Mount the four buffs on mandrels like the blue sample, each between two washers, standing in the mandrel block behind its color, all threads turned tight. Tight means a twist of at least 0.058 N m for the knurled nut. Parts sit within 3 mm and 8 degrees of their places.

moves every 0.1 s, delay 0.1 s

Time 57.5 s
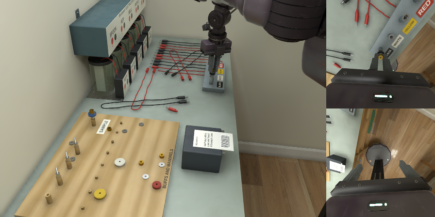C535 R611576464500600500595500530110e681470457 L548633513500600500596500529012e519534451

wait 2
L500499499
L500497499500504500500
L500497499500523500500
L500497499500544500500
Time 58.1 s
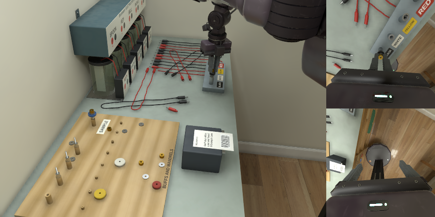C535 R611576464500600500595500530110e681470457 L548633513500600500596500527012e519534451

L501498498500553500500e507487504
L501499499501550500500
L501500499501531500500
L501501499500511500500
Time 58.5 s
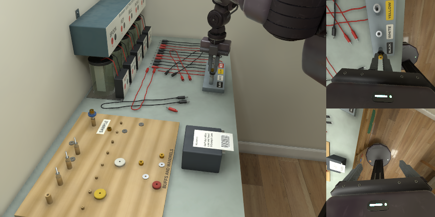C535 R611576464500600500595500530110e681469457 L548633513500600500590500457012e521529452

L501502499
L501503499
hold
hold
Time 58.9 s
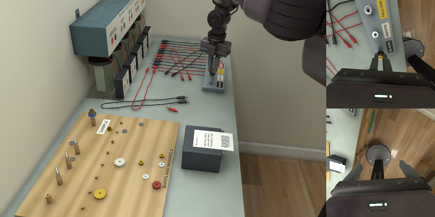C535 R611576464500600500595500530110e680469457 L548634513500600500586500448012e521529452

hold
L501499499
L501497499500498500500
L501497499500488500500
L501497499501479500500e500502500
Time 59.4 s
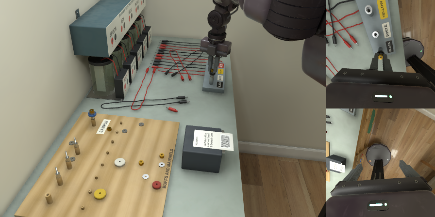C535 R611576464500600500595500530110e680469457 L548633513500600500587500451012e521529452

L500499498501485500500
L500500499
L501502499
L501502499
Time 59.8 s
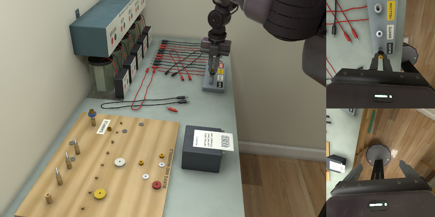C535 R611576464500600500595500530110e681469457 L548633513500600501595500467012e521529452

hold
L500501499500500499500
hold
hold
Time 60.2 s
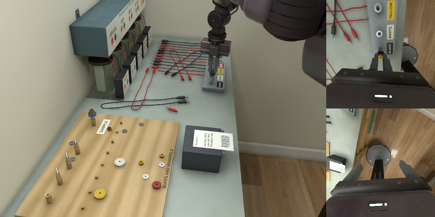C535 R611576464500600500595500530110e681469457 L548634513500600500595500467012e521530452

L501499499
L501497499500498500500
L501497499500488500500
L501498499500480500500
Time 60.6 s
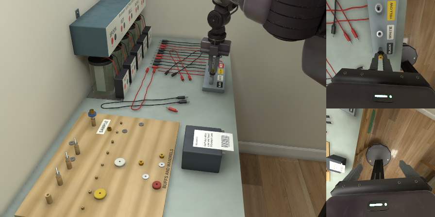C535 R611576464500600500595500530110e681469457 L548633513500600500596500471012e521530452

L501499499500486500500
L501500499500495500500
L501502499
hold
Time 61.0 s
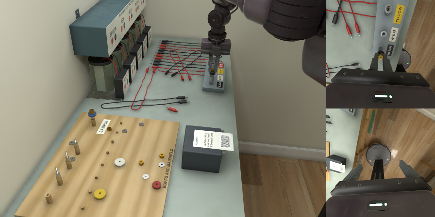C535 R611576464500600500595500530110e681469457 L548633513500600500599500488012e520531452

L501501499
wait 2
L500502499
L500502499501504500500
L500502499501524500500
L500502499500545500500e508489504
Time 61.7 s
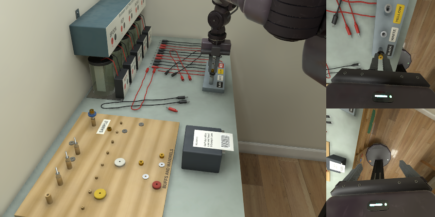C535 R611576464500600500595500530110e681469457 L548634513500600500599500486012e520532452

L500502499500555500500
L500502499500557500500e506494503
L500502499500556500500e504502502
L501502499500556500500e503503502
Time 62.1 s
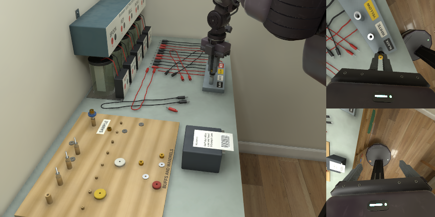C535 R611576464500600500595500530110e680469458 L548634513500600500562500421012e522527453

L501502499500557500500e503502502
L501502499500557500500e503502502
L501502499501557500500e502502501
L501502499501557500500e502504501
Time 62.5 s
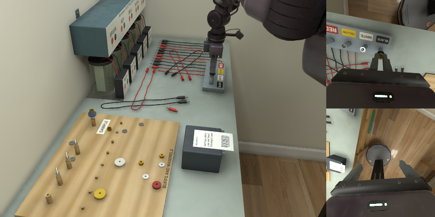C535 R611576464500600500595500530110e680469458 L548634513500600500482500402012e523527453

L501502499500557500500e501503501
L501502499500557499500e504501502
L501502499500557499500e501502501
L501502498500557500500e500505501
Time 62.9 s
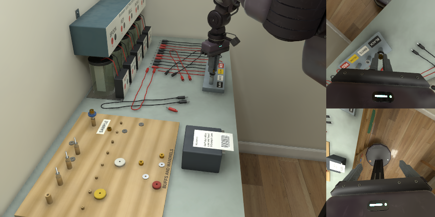C535 R611576464500600500595500530110e681469457 L548634513500600500413500450012e523526453

L501502498500557500500e501503501
L501502498500557500500e504502502
L501502498500557500500e501503501
L501502498500557499500e501503501
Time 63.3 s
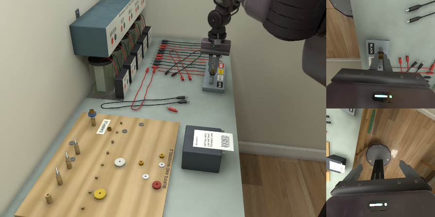C535 R611576464500600500595500530110e680469458 L548634513499600500406500533012e523526453

L501502498500556499500e502502501
L501502498500557500500e502502501
L501502498500557500500e501504501
L500502498500553500510
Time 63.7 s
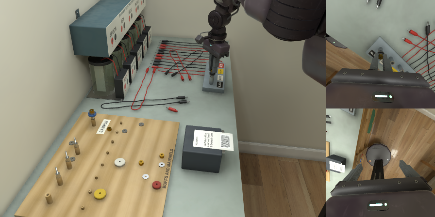C535 R611576464500600500595500530110e681469457 L548634513499600500464500593012e523526453

L500502498500533499500
hold
L500502499500502500500
hold
